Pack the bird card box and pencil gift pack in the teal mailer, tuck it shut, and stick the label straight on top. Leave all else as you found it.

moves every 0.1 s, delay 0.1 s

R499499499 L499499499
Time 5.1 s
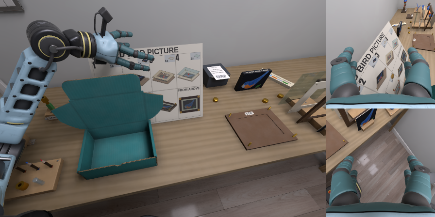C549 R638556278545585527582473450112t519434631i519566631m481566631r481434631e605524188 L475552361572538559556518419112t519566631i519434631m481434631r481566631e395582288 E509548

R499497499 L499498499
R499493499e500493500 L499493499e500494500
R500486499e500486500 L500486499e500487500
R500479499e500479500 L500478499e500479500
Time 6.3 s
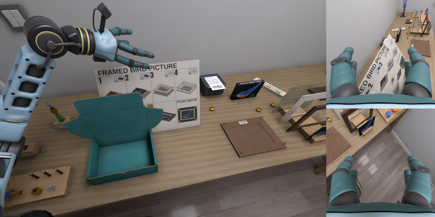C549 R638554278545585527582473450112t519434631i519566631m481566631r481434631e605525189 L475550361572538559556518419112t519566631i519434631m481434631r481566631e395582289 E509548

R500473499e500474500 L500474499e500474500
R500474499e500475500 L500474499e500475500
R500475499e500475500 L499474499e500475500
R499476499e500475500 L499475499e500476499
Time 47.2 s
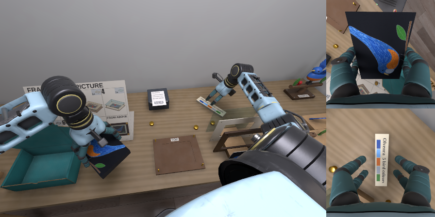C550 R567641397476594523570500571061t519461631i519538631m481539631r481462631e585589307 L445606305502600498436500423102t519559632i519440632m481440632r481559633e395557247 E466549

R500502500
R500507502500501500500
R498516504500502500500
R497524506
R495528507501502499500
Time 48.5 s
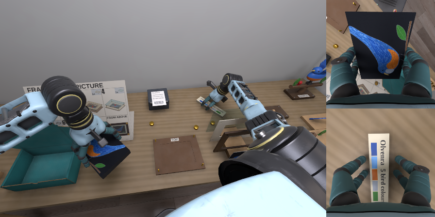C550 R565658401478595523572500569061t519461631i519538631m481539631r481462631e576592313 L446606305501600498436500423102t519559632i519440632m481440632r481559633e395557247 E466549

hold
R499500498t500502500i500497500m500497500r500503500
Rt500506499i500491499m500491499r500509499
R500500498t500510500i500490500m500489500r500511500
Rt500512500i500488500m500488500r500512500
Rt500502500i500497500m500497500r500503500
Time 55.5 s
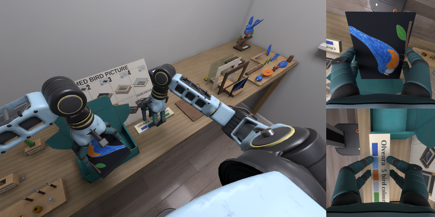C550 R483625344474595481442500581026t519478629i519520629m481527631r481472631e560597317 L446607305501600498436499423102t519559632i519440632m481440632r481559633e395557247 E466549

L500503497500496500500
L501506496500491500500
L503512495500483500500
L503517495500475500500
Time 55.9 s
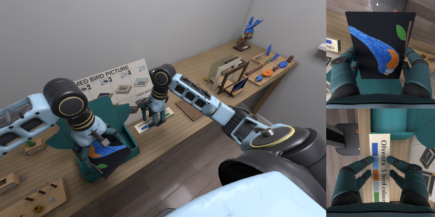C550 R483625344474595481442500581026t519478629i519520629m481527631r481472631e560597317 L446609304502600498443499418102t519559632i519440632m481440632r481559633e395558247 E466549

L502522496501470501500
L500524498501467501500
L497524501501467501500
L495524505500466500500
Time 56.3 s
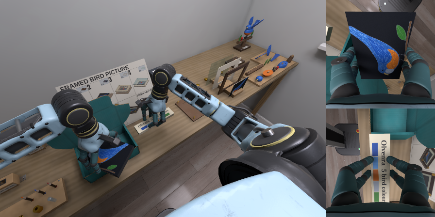C550 R483625344474595481442500581026t519478629i519520629m481527631r481472631e560597317 L447616304501600499471499404102t519559632i519440632m481440632r481559633e395561247 E466549

L493525509500466500500
L490525513500466500500e505510502
L487525517501466501500
L484524521501467501500
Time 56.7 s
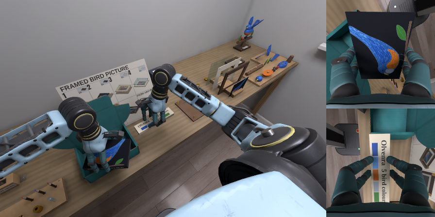C550 R483626344474595481442500581026t519478629i519520629m481527631r481472631e560597317 L443626308501600499516499401102t519559632i519440632m481440632r481559633e397567247 E466549

L483523524501467501500
L481522525501469501500
L484518522501475501500
L487513517501481500500
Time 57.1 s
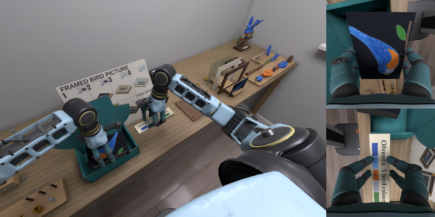C550 R483626344474595481442500581026t519478629i519520629m481527631r481472631e560597317 L438633316500600499547499412102t519559632i519440632m481440632r481559633e400569249 E466549

L493506510501489500500
L496502504
hold
hold
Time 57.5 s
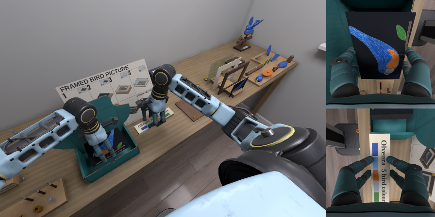C550 R483626344474595481442500581026t519478629i519520629m481527631r481472631e560597317 L435635319500600500558500419102t519559632i519440632m481440632r481559633e403571250 E466549

hold
L498500500
L495502501
L492507503
L491512504
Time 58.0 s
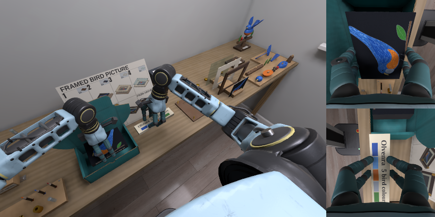C550 R483626344474595481442500581026t519478629i519520629m481527631r481472631e560597317 L434636320500600500558500419102t519559632i519440632m481440632r481559633e403571251 E466549

L493519503
Ri500488496 L495526501
L498532500
L500535498
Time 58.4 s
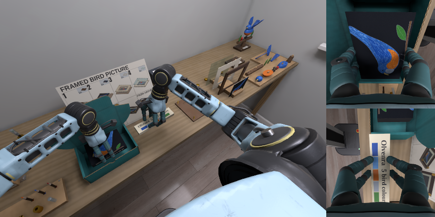C550 R483626344474595481442500581026t519478629i519520629m481527631r481472631e560597317 L432643321500600500558500419102t519559632i519440632m481440632r481559633e404574251 E466549

L500532499e510512502
L500527498e508508502
L500519498
L500512498t500491502i500515503m500515503r500485503
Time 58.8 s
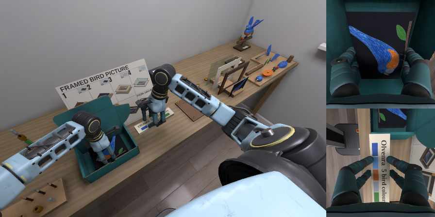C550 R483625344474595481442500581026t519478629i519520629m481527631r481472631e560597317 L432654321500600500558500419102t519559632i519440632m481440632r481559633e408578251 E466549

L500506499t500497500i500505501m500505501r500495501
Lt500501500i500499500m500499500r500501500
L500500499t500503500i500498500m500498500r500502500
Lt500502501
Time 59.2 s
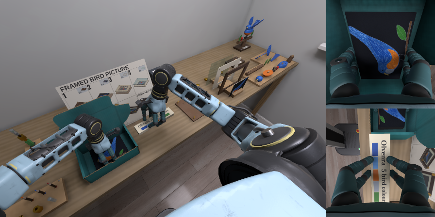C550 R483625344474595481442500581026t519478629i519520629m481527631r481472631e560597317 L432657322500600500558500419107t519561632i519438632m481438632r481561632e409579252 E466549

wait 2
Li500500501
L499498498m500500501
L499497498
L499494498
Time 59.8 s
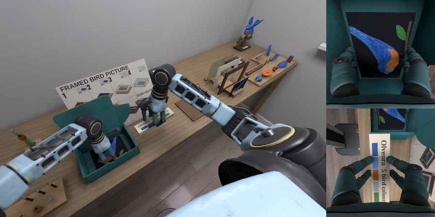C550 R483625344474595481442500581026t519478629i519520629m481527631r481472631e560597317 L432656321500600500558500419109t519563633i519437633m481437632r481562632e408579252 E466549

L500487499
L500479499
L500470499
L500466498
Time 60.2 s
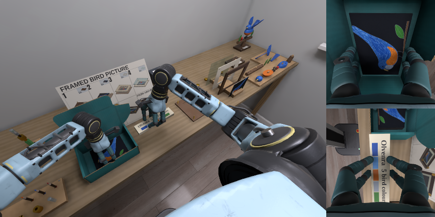C550 R483625344474595481442500581026t519478629i519520629m481527631r481472631e560597317 L432653322500600500558500419108t519562633i519438633m481438633r481562632e407578251 E466549

L500468498i500499499m500499499r500501500
L500476498t500501499i500498499
L500485498t500502499i500498499m500498499r500502500
Lt500503499i500498499m500498499r500502499
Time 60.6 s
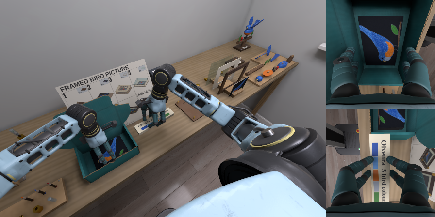C550 R483625344474595481442500581026t519478629i519520629m481527631r481472631e560597317 L432643321500600500558500419109t519563633i519437633m481437632r481563632e404574251 E466549

Li500498499
Li500498499
Li500498499m500498499
Li500497499
R496499497 L500496499t500495500i500503499m500503499r500496500
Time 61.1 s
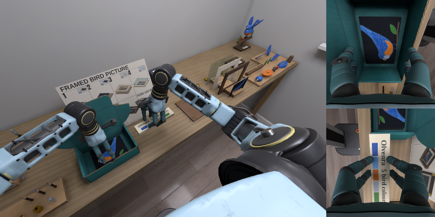C550 R483625344474595481442500581026t519478629i519520629m481527631r481472631e560597317 L432641321500600500558500419112t519566632i519436632m481436632r481565631e404573251 E466549

R490500494 L501491498
R479502488 L501481494501501500500i500504500m500504500r500496500
R466503481 L500472487502501499500t500497500i500504500m500504500r500496500
R453505474 L492464481504500495500t500490500i500512500m500512500r500489500e473486480
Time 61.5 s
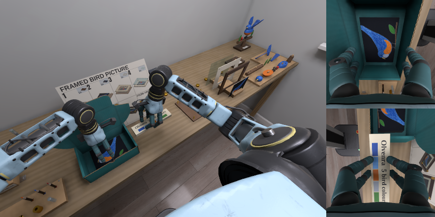C550 R479626342474595481442500581026t519478629i519520629m481527631r481472631e558598317 L432637320500600501558500418105t519561632i519439631m481439631r481560632e403572250 E466549

R445505470 L477460477506500490500t500490500r500489500
R441506468 L460457477510500485500t500490499i500511499m500511499r500490499
R440506467 L446456480513500481500t500490499i500511499m500511499r500490499
R440506467 L440455486515500478500t500490500i500511500m500512500r500489500
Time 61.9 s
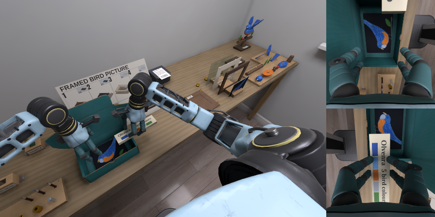C550 R461628333474595481442500581026t519478629i519520629m481527631r481472631e545600317 L425624314512599509558501418080t519548631i519452631m481452631r481548631e392568240 E466549

R440505467 L442454492516500476500t500488500i500512500m500513500r500488500
R443505470 L449453499517500476500t500488500i500512500m500513500r500488500
R449505473 L458453506518500475500t500488500i500512500m500512500r500488500
R460504478 L467454512518500476500t500488500i500512500m500512500r500488500
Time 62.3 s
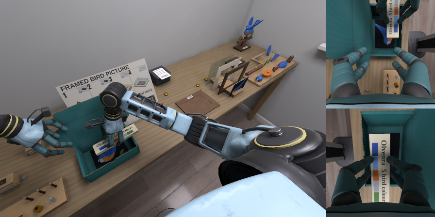C550 R441630323475595481442501581026t519478629i519520629m481527631r481472631e528601315 L407609313537589527558500418052t519534631i519466631m481467631r481535631e383567223 E466549

R474502485 L477456518517500476500t500488500i500512500m500512500r500488500
R487501492 L485462519515500480500t500498500i500502500m500502500r500498500
R495500497 L492471516511500484500t500495498i500507498m500508498r500492498
R500500499t500501500i500494498m500489498r500514497 L497481511508500490500t500490497i500514496m500514496r500485496e502499508
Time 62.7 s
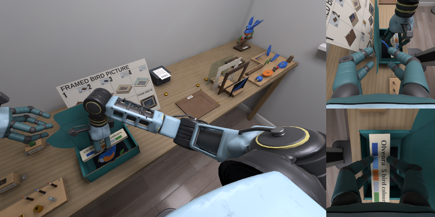C550 R433631318474595481442500581026t519478629i519520629m481527631r481472631e519599312 L400594318558570541558501418031t519524631i519476631m481476631r481525631e383567221 E466549

Lt500496500i500504500m500504500r500496500
Li500501500m500501500r500498500
Rm500488497r500514497 Lt500496499i500507498m500507498r500493498
Lt500501500i500498501m500497501r500502501
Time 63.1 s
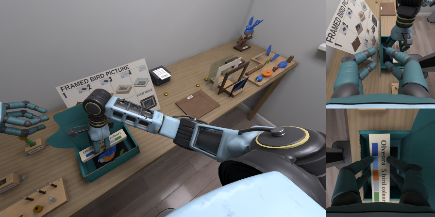C550 R432632318474595481442500581026t519478630i519520629m481527631r481471631e519599312 L399591320562564545558501418017t519517630i519484629m481485629r481516630e383567222 E466549

Lt500502501m500496502
Li500495502r500505502
hold
R502499500 L503499500
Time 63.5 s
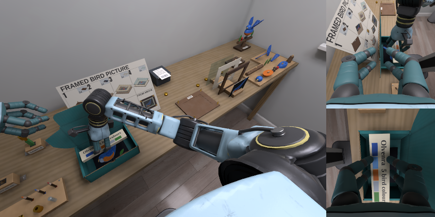C550 R432632318474595481442500581026t519478630i519520629m481527631r481471631e519599311 L399591320562564545558501418021t519519631i519482631m481481631r481519631e383567222 E466549

R503500501 L504499500
hold
L503500500
hold
hold
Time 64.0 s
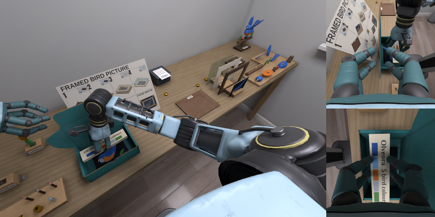C550 R432632318474595481442500581026t519478630i519520629m481527631r481471631e519599312 L400591321562564545558501418021t519519631i519481631m481481631r481519631e383567222 E466549

hold
R500503502500501501500
R498508505
R497518507
R496527507500501501500
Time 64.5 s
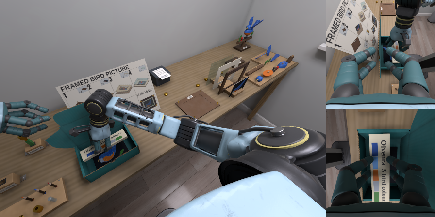C550 R432633319473595482442500582026t519478630i519520629m481527631r481471631e519600312 L400591321562564545558501418021t519519631i519481631m481481631r481519631e383567222 E466549

R497534505t500502499m500487497r500515496
R499536503t500504499i500492497m500485496r500517496
R501533501501501500500t500505498i500490496m500483495r500519494
R502527500t500506498i500489496m500482495r500520494
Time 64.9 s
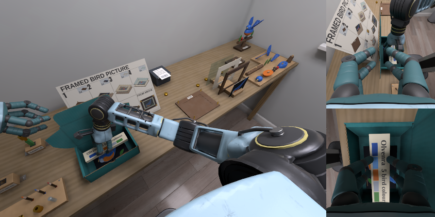C550 R431643321473594481443500582026t519478629i519520629m481527631r481471631e519601310 L400591321562564545558501418021t519519631i519481631m481481631r481519631e383567222 E466549

R502519499
R502512499t500504499i500491497m500487496r500515496
R501506500t500501500i500497499m500495499r500505499
Rt500499500i500501500m500501500r500499500
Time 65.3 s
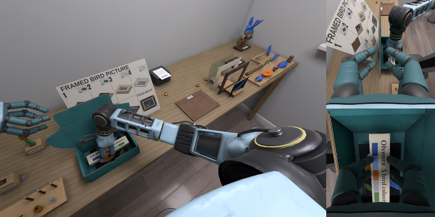C550 R431651321473595482444499583026t519478629i519520629m481527631r481472631e519602308 L400591321562564545558501418021t519519631i519481631m481481631r481519631e383567222 E466549

Rt500497500i500503500m500503500r500497500
Rt500494500i500506500m500505500r500495500
Rt500487501i500513501m500509500r500491500
Rt500488501i500512501m500506500r500490500
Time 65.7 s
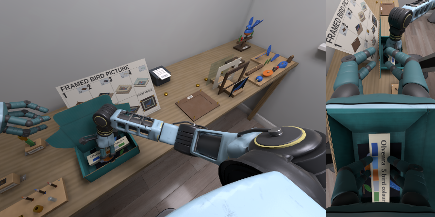C550 R431652321473595482444499583032t519475629i519523629m481530631r481468631e519602308 L400591321562564545558501418021t519519631i519481631m481481631r481519631e383567222 E466549

Rt500493501i500509501r500491500
Rt500498501i500505501r500494500
Ri500503501r500499500
Rr500504500
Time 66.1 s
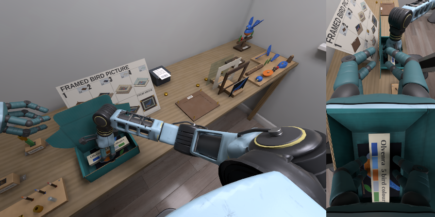C550 R431652321473595482444499583054t519464631i519534631m481536631r481459631e519602308 L400591321562564545558501418021t519519631i519481631m481481631r481519631e383567222 E466549

Rr500505500
Rr500505500
hold
hold
R502495499 L504502503499500499500
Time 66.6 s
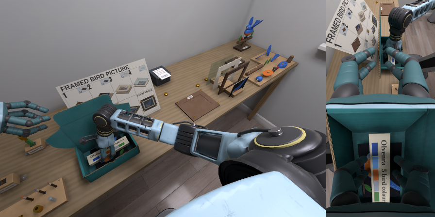C550 R431652321473595482444499583056t519464631i519536631m481536631r481463631e519602308 L400591321562564545558501418021t519519631i519481631m481481631r481519631e383567222 E466549

R502489499 L507506507
R503477499 L513513512498500499500
R505467499 L517518515
R508456497 L519519515499500499500
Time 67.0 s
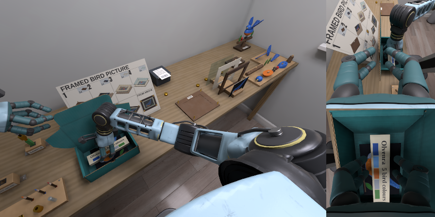C550 R431647321473595482444499583056t519464631i519536631m481536631r481464631e520602309 L402594323563564544558499418021t519519631i519481631m481481631r481519631e385569226 E466549

R513448495499500501500t500506500i500494500m500494500r500506500 L518517513t500495500i500504500m500505500r500495500
R522444494498500502500t500512500i500488500m500488500r500512500 L513511508
R533445494497500503500t500512500i500488500m500488500r500512500 L509506504t500495500i500504500m500505500r500495500
R543451497496499504500t500510500i500489500m500489500r500511500 Lt500495500i500504500m500505500r500495500
